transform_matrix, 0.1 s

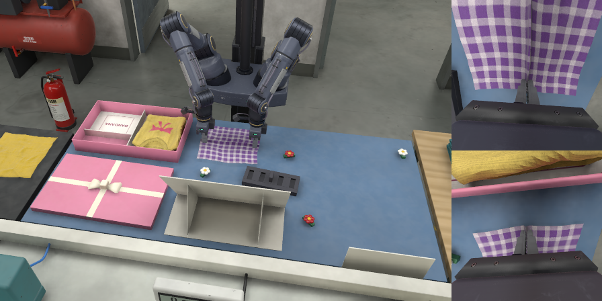R 471 -106 13, 0 0 -100, -100 -1 0, 2. L 465 118 13, 0 0 -100, -100 -1 0, 2. Base. Camera 1776 214 1213, -72 -12 -69, -17 98 0
right matrix: 0.008 -1.000 0.001 0.471 -1.000 -0.008 -0.003 -0.106 0.003 -0.001 -1.000 0.013; gripper: 0.002
left matrix: 0.007 -1.000 0.003 0.465 -1.000 -0.007 -0.001 0.118 0.001 -0.003 -1.000 0.013; gripper: 0.002
base: 0.000 0.000 0.000

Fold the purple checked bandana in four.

right matrix: 0.009 -1.000 0.000 0.472 -1.000 -0.009 -0.001 -0.106 0.001 0.000 -1.000 0.018; gripper: 0.000
left matrix: 0.009 -1.000 0.002 0.465 -1.000 -0.009 -0.005 0.119 0.005 -0.002 -1.000 0.018; gripper: 0.000
